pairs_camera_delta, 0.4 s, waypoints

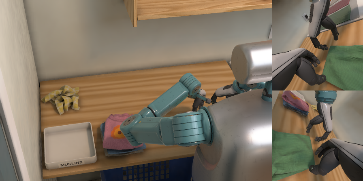R 372 80 1717, 5 80 60, -81 -32 49, 40, tips 15 20 124, 21 74 126, 4 74 126. L 263 84 1717, -3 81 59, -47 51 -73, 40, tips 15 -19 124, 21 -74 125, 4 -74 125. Base. Camera 1234, 1 -77 -64

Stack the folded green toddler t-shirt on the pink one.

R: position x=-11 y=+16 z=+39 rotation rx=-2.3 ry=+12.7 rz=+6.5 grip=+1 thumb thumb_x=+0 thumb_y=+0 thumb_z=+0 index index_x=+0 index_y=+0 index_z=+0 middle middle_x=+0 middle_y=+0 middle_z=+0 | L: position x=-2 y=+20 z=+25 rotation rx=-3.3 ry=-10.5 rz=-6.5 grip=+1 thumb thumb_x=+0 thumb_y=+0 thumb_z=+0 index index_x=+0 index_y=+0 index_z=+0 middle middle_x=+0 middle_y=+0 middle_z=+0 | base forward=+0 left=+0 turn_left=+0.0
